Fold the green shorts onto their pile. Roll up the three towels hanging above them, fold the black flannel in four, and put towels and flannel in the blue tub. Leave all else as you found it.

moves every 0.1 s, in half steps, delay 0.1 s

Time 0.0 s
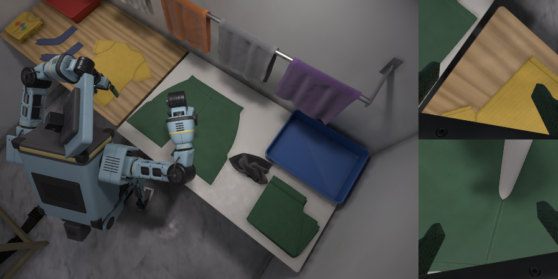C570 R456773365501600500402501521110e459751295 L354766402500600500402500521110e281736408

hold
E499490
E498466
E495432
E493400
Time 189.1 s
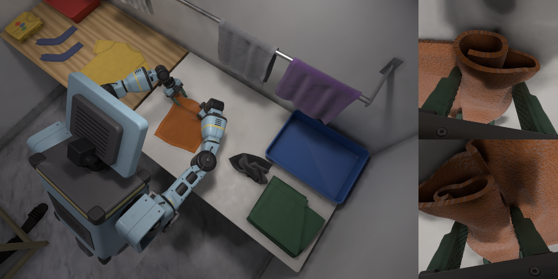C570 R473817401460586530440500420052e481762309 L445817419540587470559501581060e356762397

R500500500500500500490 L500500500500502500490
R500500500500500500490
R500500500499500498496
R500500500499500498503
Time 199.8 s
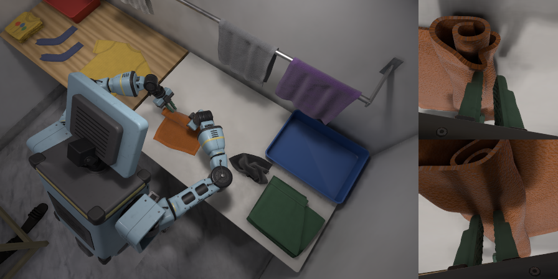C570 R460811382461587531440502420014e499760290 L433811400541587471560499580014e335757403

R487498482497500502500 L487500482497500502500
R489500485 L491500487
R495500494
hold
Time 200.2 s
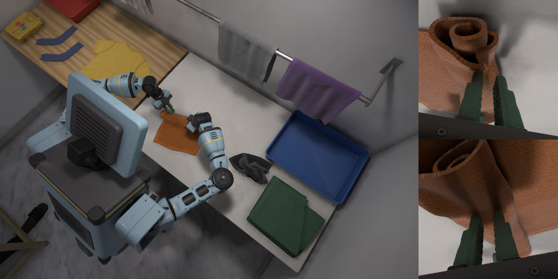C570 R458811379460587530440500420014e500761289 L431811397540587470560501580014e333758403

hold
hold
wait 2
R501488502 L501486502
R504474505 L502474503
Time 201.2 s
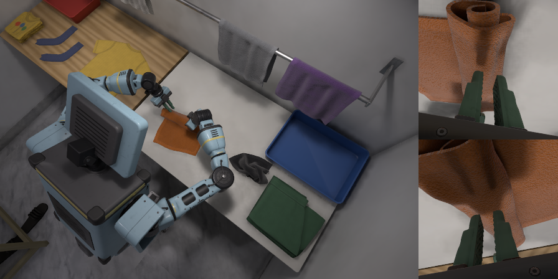C570 R459804381460587530440500420014e500757290 L432804399540587470560500580014e334755403

R545498531505500496500 L500498530505500496500
R546498533505500496500 L500498530505500496500
R546496533505500496500 L500498530505500496500e500492503
R546496533505500496500 L501498532505500496500
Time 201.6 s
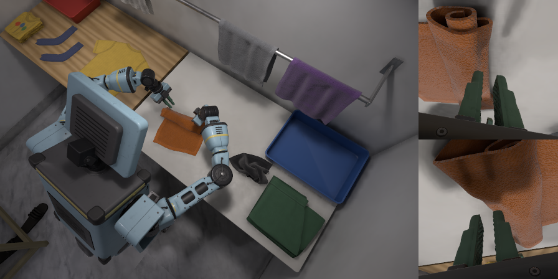C570 R469804387462586533440504420014e499756292 L432803405542587473560496580014e333755403

R546498533505500496500 L501496532505500496500
R542498531505500496500 L501496529505500496500
R526500518
R509500506 L501500504
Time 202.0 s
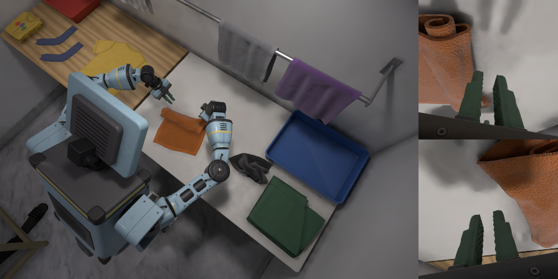C570 R479803394464586536440508420014e496755297 L432803411544586475560492580014e334753404

hold
hold
R490510503497490500500 L506510495498490501500
R480520507494480502500 L513520491495480504500
R474524509494476505500 L516524488492476503500
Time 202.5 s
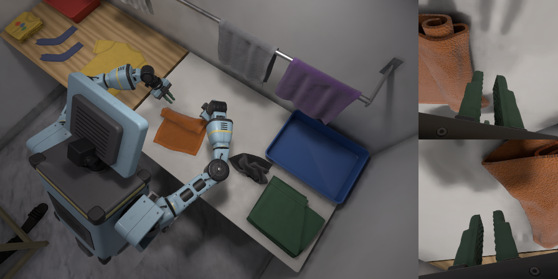C570 R478804394462587533444507417014e493756301 L433804410545586477556493583014e334754403

R476524508494478505500 L516524491492476503500
R478524507492478503500 L515524489494478505500
R479524505494478502500 L515524489495478504500
R485526503497486502500 L510526493497486502500
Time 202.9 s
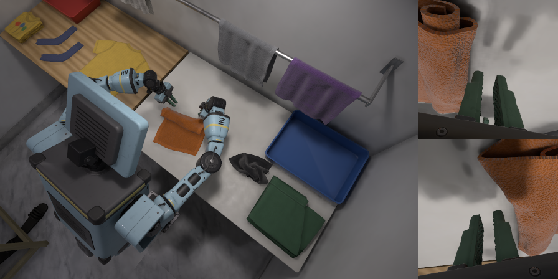C570 R473809396455587521459501409014e483756310 L437809408546587480541499591014e336757403

R494532502 L503530498
R500534500 L500532500e503508498
R499530498 L499532498
R499518491 L499516496
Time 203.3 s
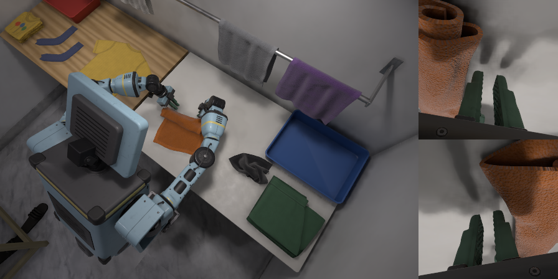C570 R471815396453586518463500407014e479758312 L437815407546587481537501593014e337759402

R494506482e531506475 L496504491
R492500476 L496496491
R491498474 L496498488
R490498475 L496498491
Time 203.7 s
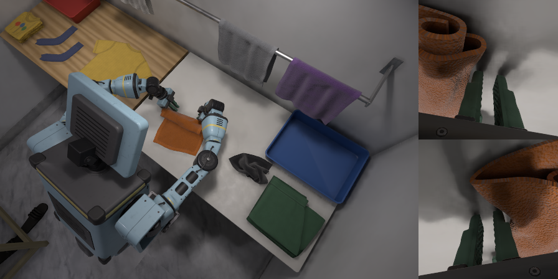C570 R470818392454587519463500407014e486760306 L437817406546587481537501593014e336759402

R491498474 L496498491
R491498474 L496496491
R491498477 L496496488
R491496481 L496494488
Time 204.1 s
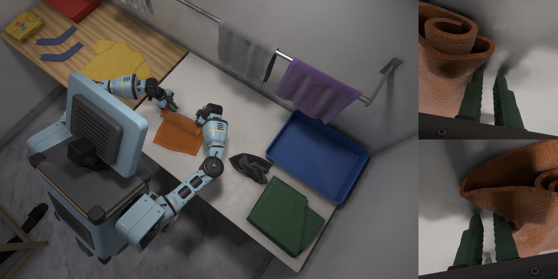C570 R468817388454587519463500407014e490762301 L436816404546587481537501593014e335759402

R494494485 L495492486
R495492486 L495488486
R496490488 L495488486
R496490488 L495488486
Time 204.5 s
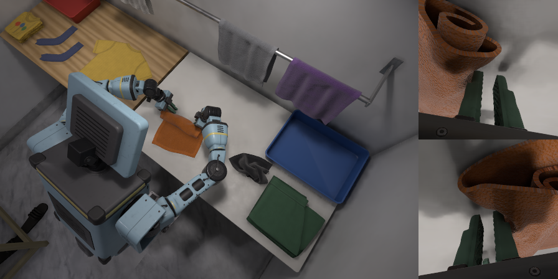C570 R466816384454587518463500407014e493762298 L435815401546587481537501593014e333758403

R496492488 L495490486
R496492488 L495490486
R496492488 L495490486
R495492486 L494492485
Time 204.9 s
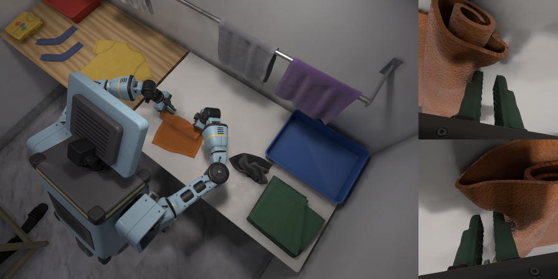C570 R465814381453587518463500407014e496762294 L434812398546587481537500593014e331757403

R495494486 L493494483
R495496486 L493494480
R494496485 L493494480
R494496485 L494496482
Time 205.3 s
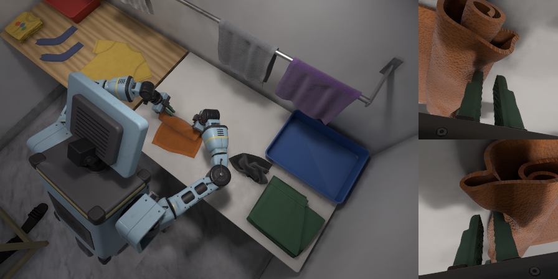C570 R464813379453587518463500407014e497762292 L432811394546587481537501593014e330757403

R495496486 L493496480
R495494486e509492489 L493496480e491492501
R495494486 L493496483
R497496492 L496496491
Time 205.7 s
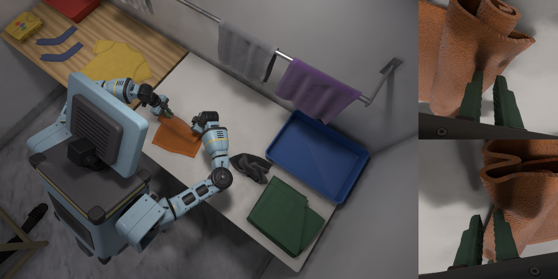C570 R463812375453587518463500407014e500761289 L431810390546587481537501593014e328756403

hold
hold
R500500500
hold
R502492499500508500508 L497492502500508500508
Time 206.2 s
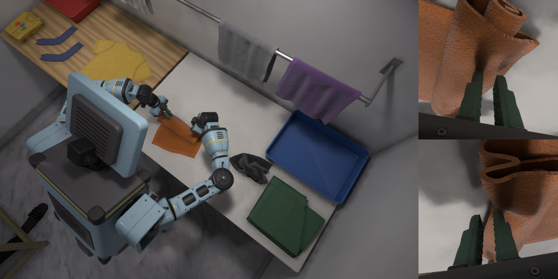C570 R462811374453587518463500407014e500761289 L430809389546587481537501593014e328756403

R504476499500522500500 L493480508500522500500
R506462498500532500509 L488472511499532498508
R506460498500534500500 L485470511499534498500
R512472486502526503510 L476480515496526495510
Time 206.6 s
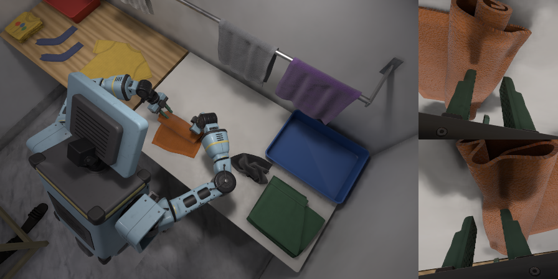C570 R463806374457587526447500415030e502759286 L428805391543586473552501585030e328754403

R524490468508514511500 L461494521492514489500
R532506452513504518510e529516422 L446506525488504484510
R533508446514500519500 L443508527487500482500
R533508446514498519510 L443508527486498481510e430508482
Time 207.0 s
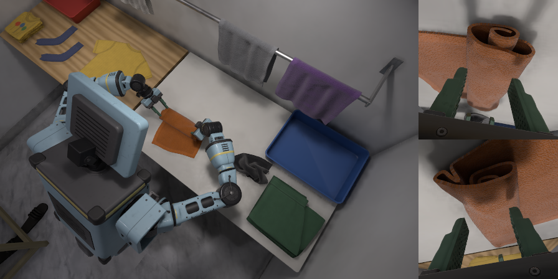C570 R469804366453580536440500420050e508760274 L419804395547580464560501580050e319755402

R534508448514500519500 L443508527486500481500
R525506460511500515500 L455506520489500485500
R513504481 L478504511
R502500496
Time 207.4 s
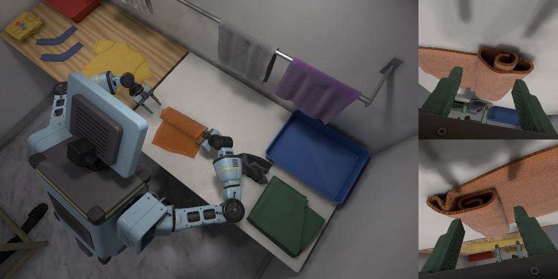C570 R474805357444571543440500420060e510763257 L409805401557571458560501580060e305757398

L502502499500500500500
hold
L499500498
R496490505499502506500 L506490498496498501500
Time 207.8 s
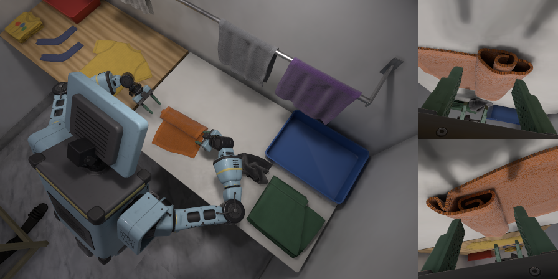C570 R474805357444571543440500420060e510763257 L409805400557571458560500580060e305758398

R492472513497508512500 L518472494489492498500
R487458517495512516500 L529458492484488499500
R484452519496512518500 L530452490482488499500
R487464517498510514500 L522462493486490498500
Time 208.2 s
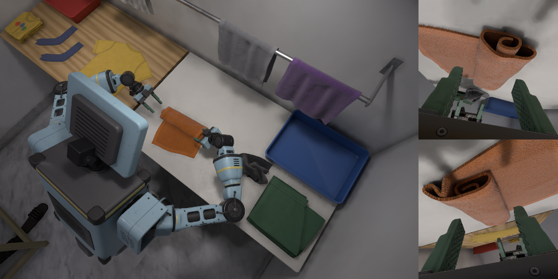C570 R472799359440567544435493424060e510763258 L413799399559567455555508583060e307757399

R494484509 L510482497
R498496501
hold
hold
R500500500476526518503 L500502500474474519503e500490503
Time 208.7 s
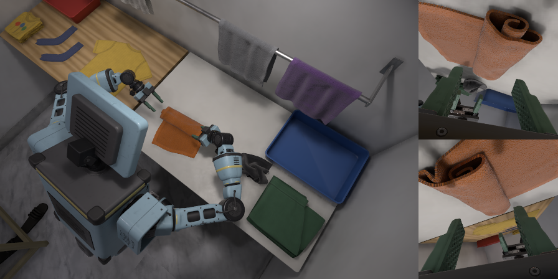C570 R471795361439564546433489426060e510763259 L415795398561564454552511585060e308757399

R500500500449550535505 L500502500450448537505
R500500500439560542500e505484504 L500500500442440542500
R500500500440562544503 L500500500440438544503
R500500500442562542500 L500500503440438544500
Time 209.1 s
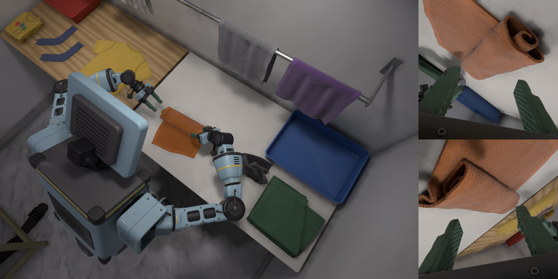C570 R471796361439565546421451464068e511760259 L415795398561564454513550586068e308754400

R500500500441560541500e506482501 L500500500442438542500e500482503
R500500500439562542500 L500498500442438542500
R500500500440562544500 L500500500442440542500
R500502500445556540500e504484502 L500502500445442540500
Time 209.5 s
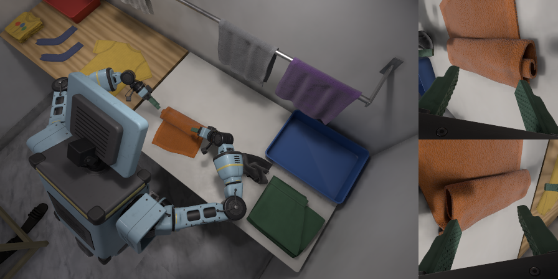C570 R471795361439565546435426518068e512757260 L415795398561564454465574557068e308751401

R501500502450552537503 L500500500450446537503
R500500500449552535500 L497500500450448537500e500482503
R499500498449552535500 L500500500449448535500
R500498500452550535500 L501498502452448535500
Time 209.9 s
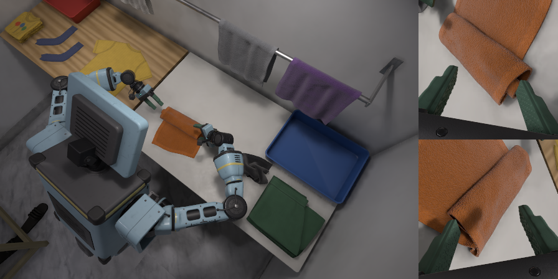C570 R471796361439564546475429566071e513754260 L415795398561564454429570505071e308749401

R500500500452550535500 L500500500452450535500
R502502499450550534500 L499500498452450535500
R500500500454548531500e504480502 L500500500455452533500e502482503
R500500500471530521500 L500500500471470521500
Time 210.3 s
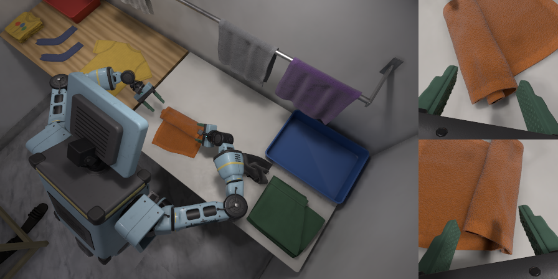C570 R471796361439564546521457588071e513752260 L415795398561564454421542455071e309746402

hold
R500500500498502501500
R500500500
hold
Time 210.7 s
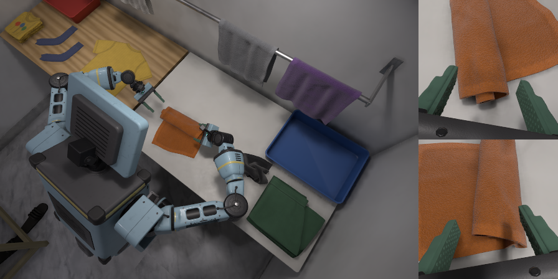C570 R471795361439564546537472589071e513750260 L415795398561564454425528440071e309744402

R498502501501500502500 L502500499497498500500
R490508507497506510500 L510508493490494500500
R481516514493512520500 L519516486480488500500
R477520519490514524500 L525522484476486500500
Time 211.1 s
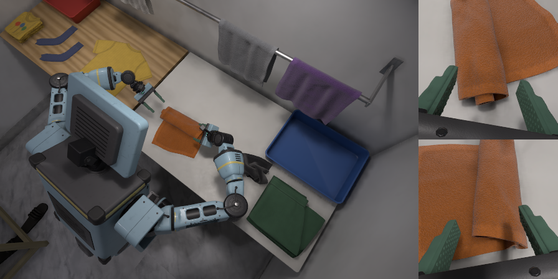C570 R470796361438563547539473588071e513751261 L416796398562563453426526438071e309745402

R478520521490514524500 L525522484474486502500
R477520519493514525500 L524520485473486500500
R477520517493514525500 L523520483474486499500
R479520518490514524500 L523520483476486500500
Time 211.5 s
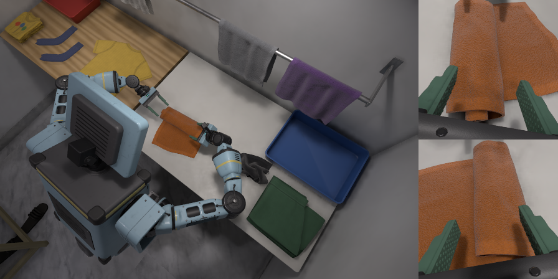C570 R465801366431552550553489584071e511759264 L422801394567552448434510425071e313752402

R481520519492514523500 L522520486476486500500
R487522512496508515500 L513524491484492499500
R495524504 L505526496
R500524500 L500524500
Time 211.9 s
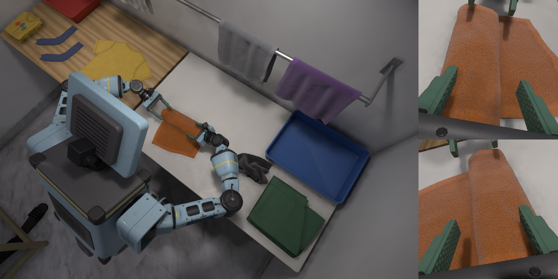C570 R462806369429545553560500580071e508764266 L425806391571545446440499420071e315757401

R500526500 L500524500e504520495
R499526498 L500526500e502522493
R500526500 L499528498
R500526500 L499526498
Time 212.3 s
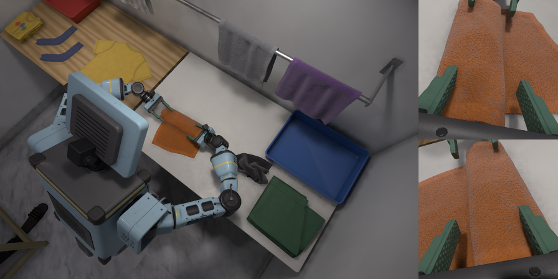C570 R462811369428545553560500580071e507767266 L425810391571545446440500420071e316761400

R499526498 L500524500
L500514500
R500506500 L500506500
L500502500
